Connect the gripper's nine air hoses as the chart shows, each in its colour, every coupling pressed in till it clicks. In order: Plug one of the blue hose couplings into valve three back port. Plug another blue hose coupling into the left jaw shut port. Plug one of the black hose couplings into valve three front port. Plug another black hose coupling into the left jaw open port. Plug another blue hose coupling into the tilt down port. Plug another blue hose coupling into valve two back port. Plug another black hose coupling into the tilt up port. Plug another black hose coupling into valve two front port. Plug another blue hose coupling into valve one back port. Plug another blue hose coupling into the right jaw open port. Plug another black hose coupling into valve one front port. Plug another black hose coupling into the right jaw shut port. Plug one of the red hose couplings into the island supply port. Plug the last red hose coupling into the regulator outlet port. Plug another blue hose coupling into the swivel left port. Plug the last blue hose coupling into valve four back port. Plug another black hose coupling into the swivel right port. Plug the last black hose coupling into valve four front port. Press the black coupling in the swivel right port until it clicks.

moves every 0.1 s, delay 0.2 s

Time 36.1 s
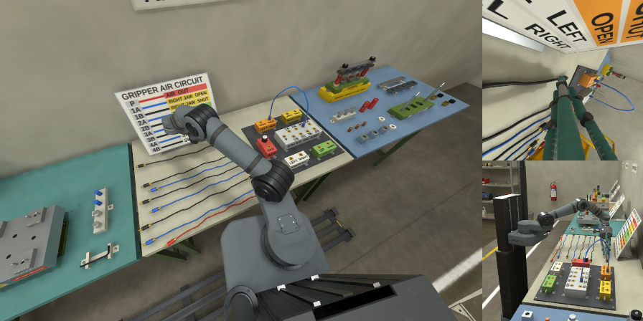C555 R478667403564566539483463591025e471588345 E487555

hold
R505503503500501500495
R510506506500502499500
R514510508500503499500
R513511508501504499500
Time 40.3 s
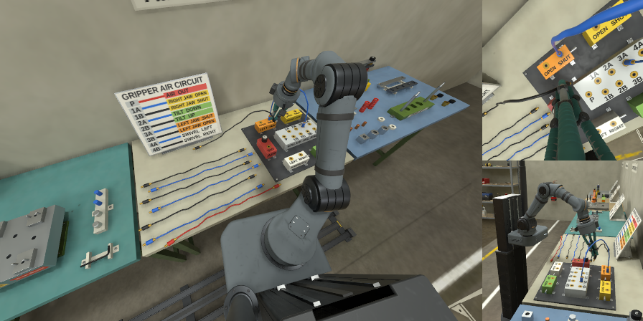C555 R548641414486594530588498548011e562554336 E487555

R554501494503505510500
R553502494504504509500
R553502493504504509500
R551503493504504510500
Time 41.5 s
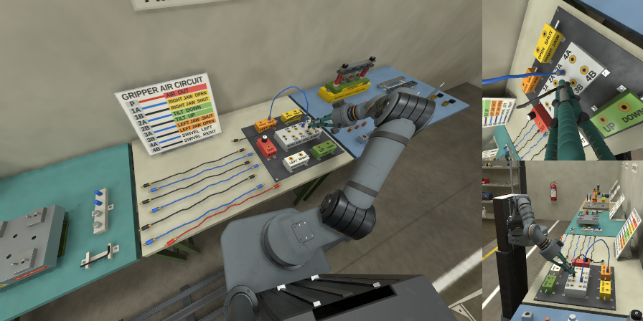C555 R598649409456574551589533530011e603568327 E487555

hold
hold
hold
hold
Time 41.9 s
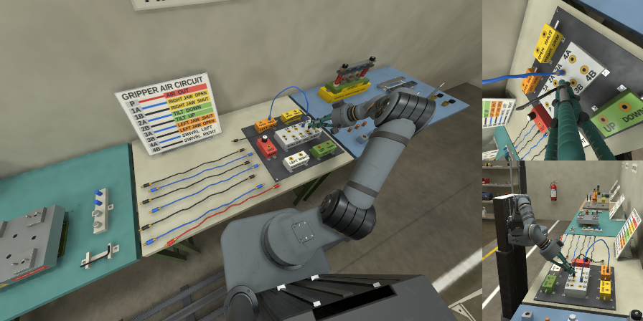C555 R598650409456574551590533529011e603568327 E487555

hold
R500502499498500500500
R501504499496500500500
R501505500
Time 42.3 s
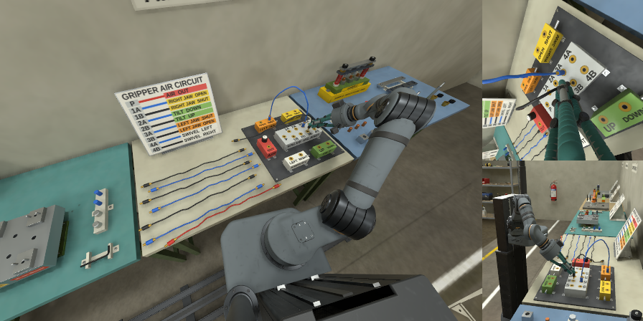C555 R598650409456574551590533529011e603568327 E487555

R500506500498500501500
R500506499
R500507500500500500500
R500507500
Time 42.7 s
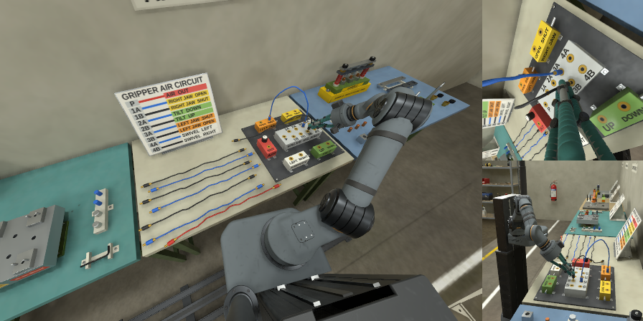C555 R598652409456576548589535528011e603569329 E487555

R500507499e502505498
R500506499
hold
hold
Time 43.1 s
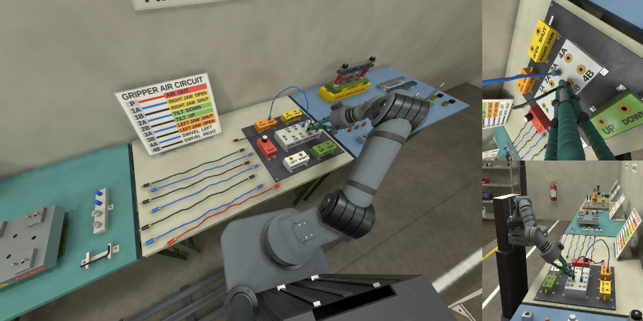C555 R598654409456576548590535528011e604570329 E487555

R499507500
R499509500
R499512500
R498515501
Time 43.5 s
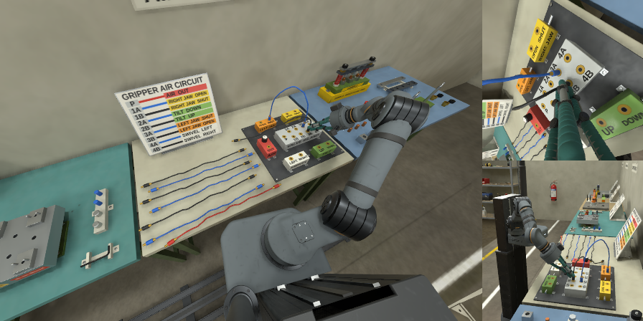C555 R598655409456576548589535528011e604571329 E487555

hold
hold
R499506500
R499502500499500499500
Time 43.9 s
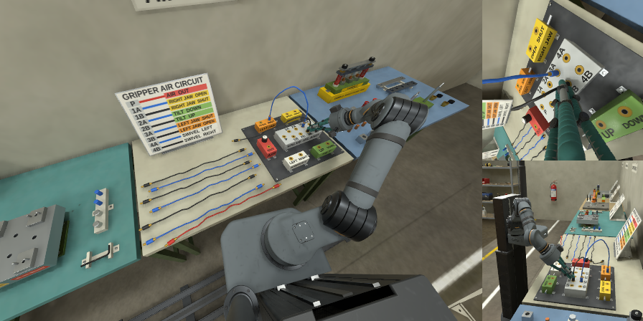C555 R598656410455575549589535528011e605572330 E487555

R499501499
hold
hold
R499501500
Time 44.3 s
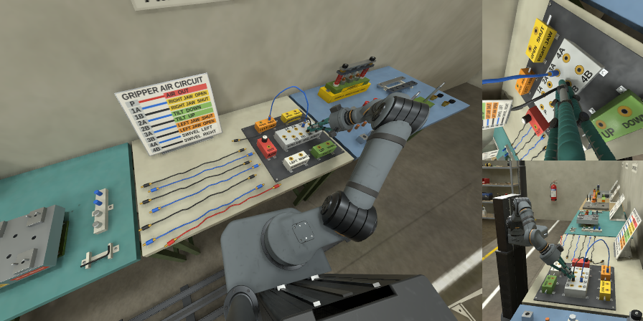C555 R598656409456575549590534528011e605571329 E487555

R499500500
R499499500
R499498500
hold
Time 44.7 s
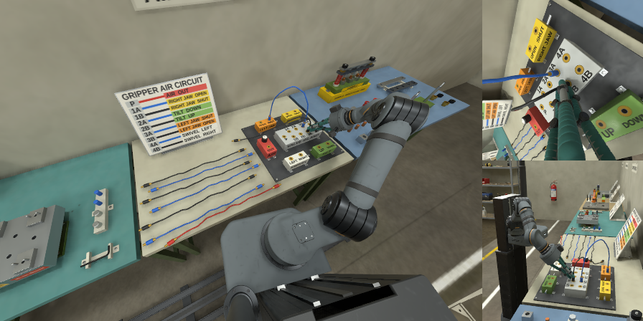C555 R598656409456575549590534528011e604571329 E487555

hold
hold
R499498500500499501514
hold
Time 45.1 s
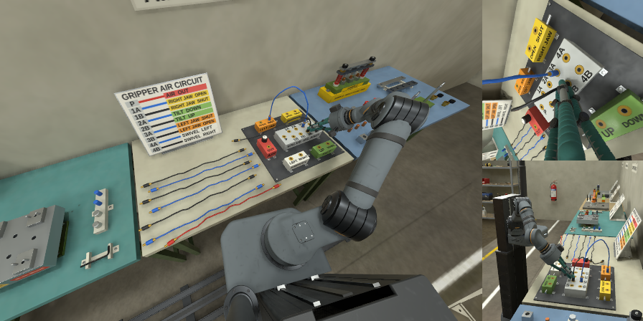C555 R598656409456576548590534528011e604571329 E487555

R500500499500500500500
hold
hold
hold
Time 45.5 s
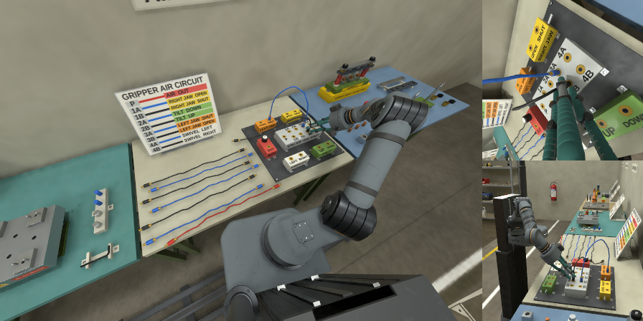C555 R598656409456576548589534528025e604571329 E487555

R502497498
R506491494
R510483488
R513476483
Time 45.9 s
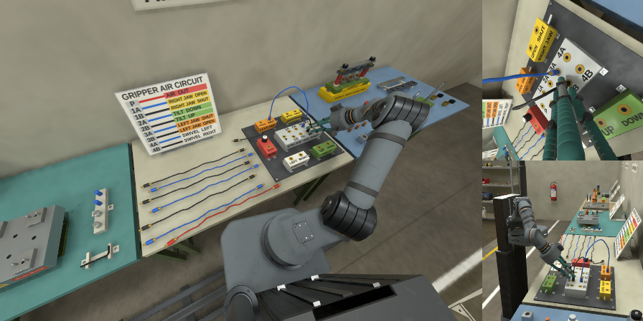C555 R598655409456575548589535528025e604571329 E487555

R507473482
R496477482499499501500
R479482482498499502500
R465486482498499502500
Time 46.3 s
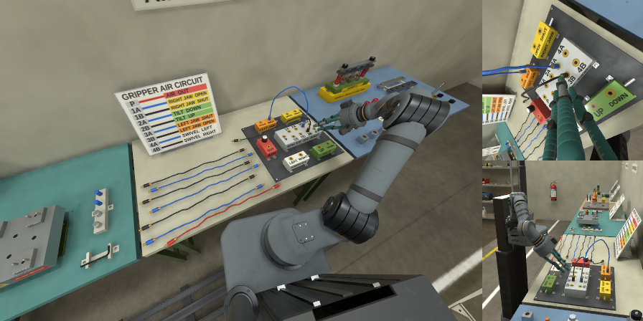C555 R602645401456575549590534528025e605565322 E487555

R455489483498499503500
R451492485497498503500
R449496489495497503500
R447500494494497504500
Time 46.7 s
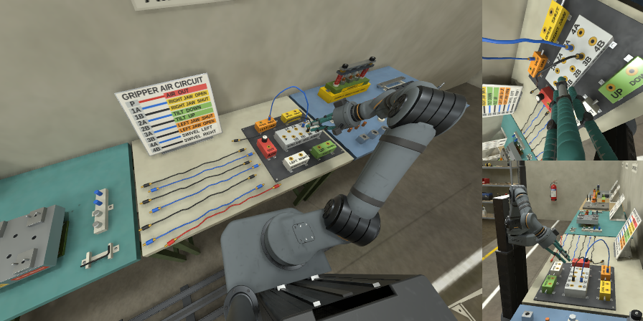C555 R586639394453575546588538528025e597556315 E487555

R445504500493497505500
R446507505491496505500
R447510509490496504500
R448513512490496504500
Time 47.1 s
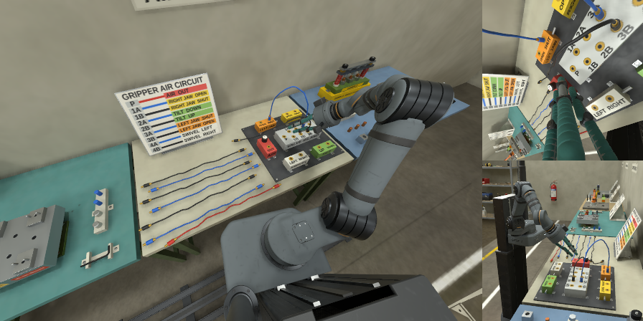C555 R563639392447576537585546528025e588552316 E487555

R450515514490495505500e482517535
R452516515490495505500
R451516516490496505500
R450516518490496505500
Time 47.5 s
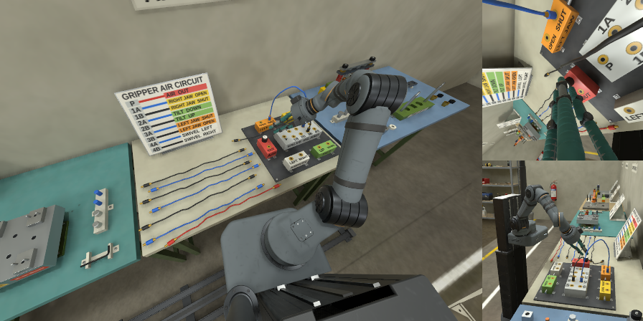C555 R541645397440577521579555525025e579556330 E487555

R452518517490496505500
R454521515489496505500
R461525512489496506500
R470530508490496506500
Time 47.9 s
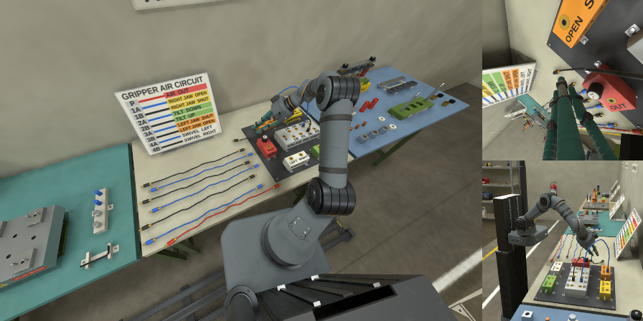C555 R520652404433575504574565521025e569567348 E487555

R481529503491497505500
R490524500493498504500
R496516499496499503500
R499508500
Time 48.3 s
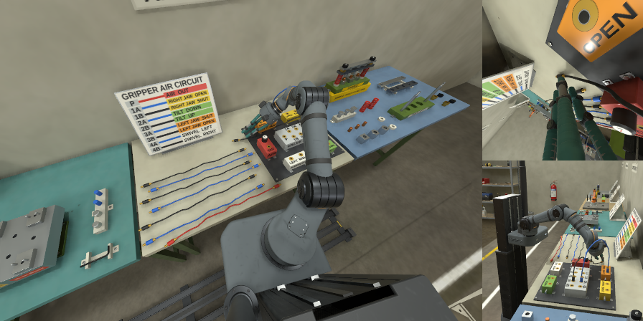C555 R508664407428569488567573514025e561583363 E487555

hold
hold
hold
hold
